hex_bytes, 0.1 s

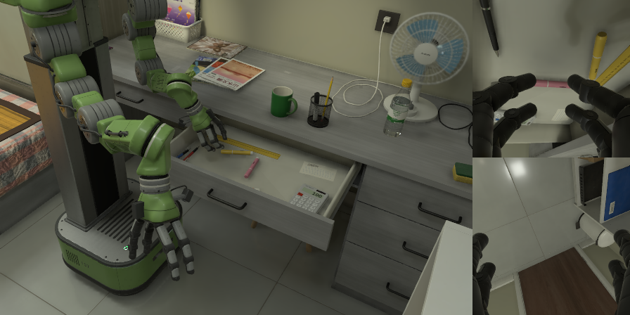R -129 711 588, 6 90 -44, 71 -35 -62, 126, tips 18 -74 147, 18 74 147, -18 74 147, -18 -74 147. L -28 885 1266, 52 85 -2, 19 -9 98, 32, tips 18 24 147, 18 -24 146, -18 -24 146, -18 24 146. Camera 997, 2 60 80, 100 -4 0

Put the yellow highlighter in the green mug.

8008008008008008000008008008008008008008008008008008008008458F287A81A83F77BBFA800800800800800800800800800800800800
